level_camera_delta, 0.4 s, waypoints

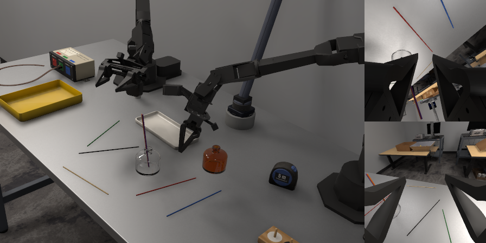R -179 533 1117, -43 24 -87, -89 4 45, 66. L 33 612 950, -41 87 -28, -12 -35 -93, 24. Camera 729, 3 49 87, 100 -6 0

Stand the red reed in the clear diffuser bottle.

R500500500500500500499 L490548490539437494501
